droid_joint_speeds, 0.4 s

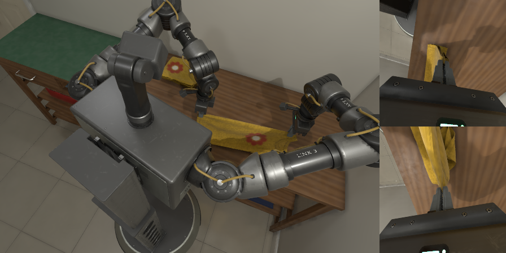R joints 121 46 -128 105 -71 17 -147, 506 -377 142, -1 0 -100, 93 37 -1, 4. L joints 112 -4 -101 118 -68 14 145, 359 -18 141, 0 0 -100, 93 37 0, 4. Torso joints 698. Base. Camera -163 -285 942, 46 28 -84, 58 -81 4

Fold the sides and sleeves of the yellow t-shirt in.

[-0.19, -0.18, -0.02, -0.27, 0.06, 0.02, -0.09, 0.99, -0.15, 0.10, -0.13, -0.15, 0.04, -0.06, -0.26, 0.98, 0.000, 0.000, 0.000, 0.000]
